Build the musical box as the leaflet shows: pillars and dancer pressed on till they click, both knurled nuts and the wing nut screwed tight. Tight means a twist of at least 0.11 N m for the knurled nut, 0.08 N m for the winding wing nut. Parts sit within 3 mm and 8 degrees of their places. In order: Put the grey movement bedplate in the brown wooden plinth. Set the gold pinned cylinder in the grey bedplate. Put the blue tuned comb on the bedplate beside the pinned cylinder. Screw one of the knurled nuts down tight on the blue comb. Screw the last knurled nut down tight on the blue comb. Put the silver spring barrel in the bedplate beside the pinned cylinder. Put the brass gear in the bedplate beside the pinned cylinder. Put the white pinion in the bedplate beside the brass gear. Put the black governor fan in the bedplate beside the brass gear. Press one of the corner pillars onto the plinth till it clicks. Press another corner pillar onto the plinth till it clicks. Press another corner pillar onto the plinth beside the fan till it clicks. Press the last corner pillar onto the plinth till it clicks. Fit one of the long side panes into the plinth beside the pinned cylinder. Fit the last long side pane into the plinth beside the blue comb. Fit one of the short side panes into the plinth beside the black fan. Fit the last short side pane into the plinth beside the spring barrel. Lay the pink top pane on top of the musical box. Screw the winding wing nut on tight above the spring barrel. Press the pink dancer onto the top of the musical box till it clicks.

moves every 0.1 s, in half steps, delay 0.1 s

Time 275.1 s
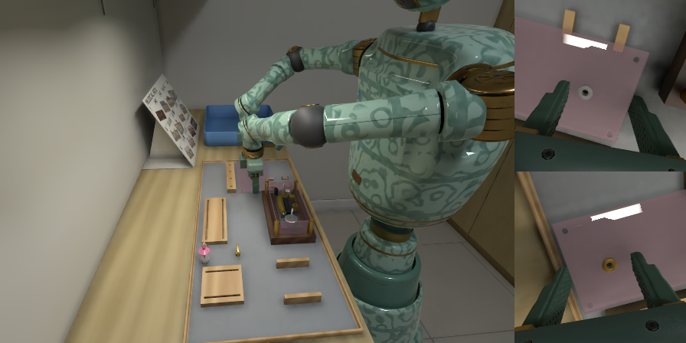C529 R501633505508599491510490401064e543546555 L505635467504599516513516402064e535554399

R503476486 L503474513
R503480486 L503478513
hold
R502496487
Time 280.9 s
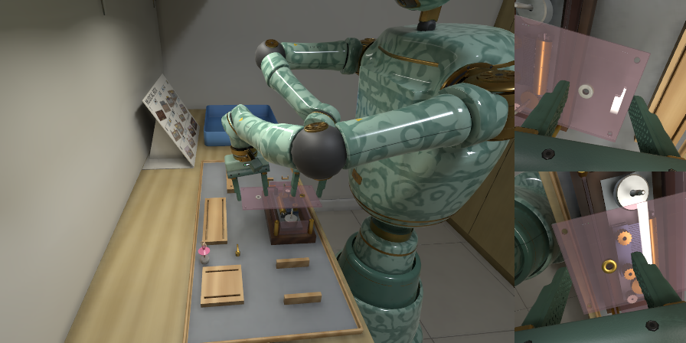C529 R542618428491600498401491489065e515534487 L504617423515599502402515487065e532551361

R487506498 L515510505
R486508497 L514510507
R486506497 L513510506
R485502499
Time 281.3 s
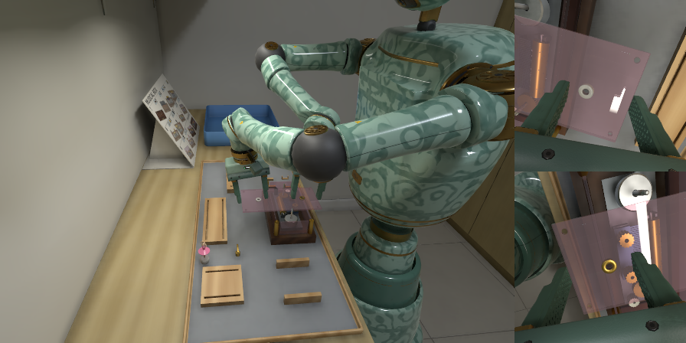C529 R542620428491600498401491489065e515535487 L504619423515599502402515487065e533552361

hold
R487500498
hold
R486500497499500506524 L513504504503500495524
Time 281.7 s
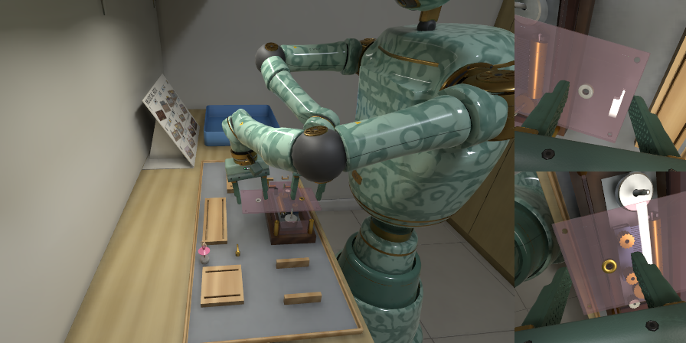C529 R542620428491600498401491489065e515536486 L504619423515599502402515487064e533553361

hold
R494500499
hold
hold
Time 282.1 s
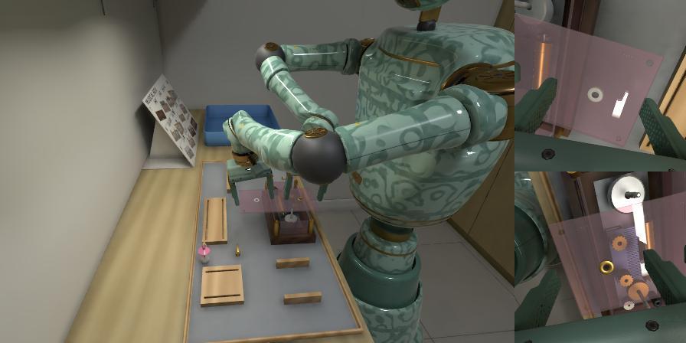C529 R540620428489599498401489489089e515536487 L505620424517599503402517487088e533553361

L502498501
hold
hold
R502480505 L501480494
R500464518 L502464483
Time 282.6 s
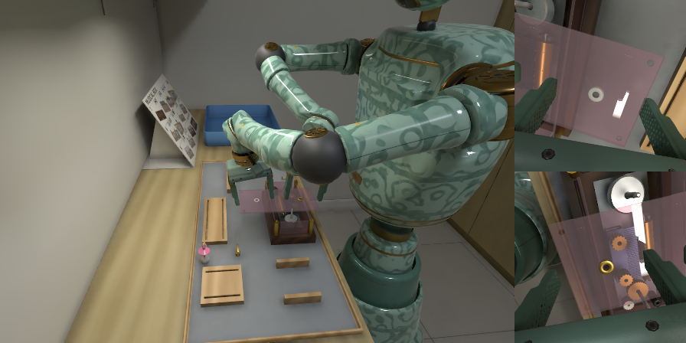C529 R540620428489599498401488489089e515536486 L506620424517598504402517487088e533553361

R495462547501500498500 L505462453498500504500
R487472576502500492500 L513472424498500508500
R465484583503500486500e506496614 L537484416497500514500
R438494574504500482474 L563494427496500521474
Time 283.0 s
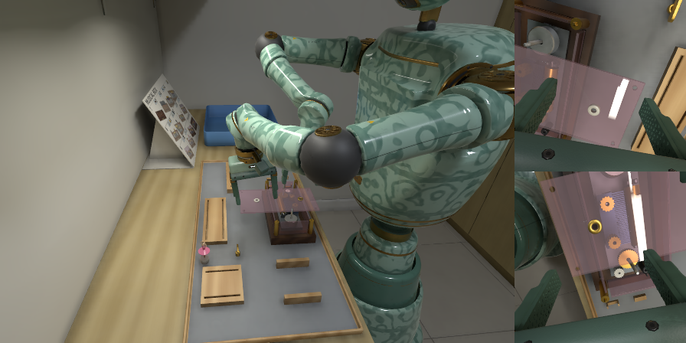C529 R538613439492600498401492489089e515529497 L508613412512599503402512487088e535548351

R413500544504500479500 L588500459496500522500
R397502514504500479500 L605500487495502524500
R392500493504500479500 L609500510495502524500
R396500480503498481500 L606498524496500522500
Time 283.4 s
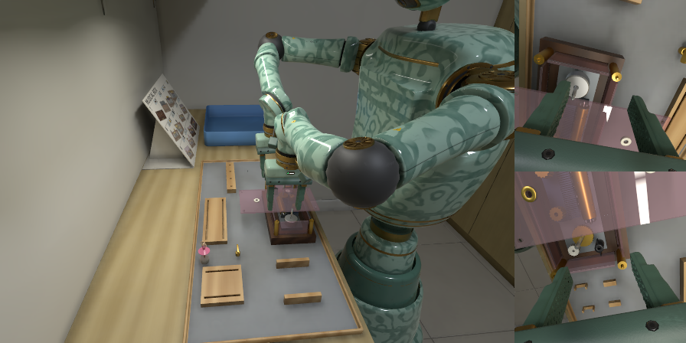C529 R518613447508600501401508488063e517531514 L527612405494600500401494488062e542546335

R417500452504498484500 L586498552496500521500
R444500428502500487500 L559498574496500516500
R471500419501500494500 L531498580498500508500
R495500428501500498500 L509500572
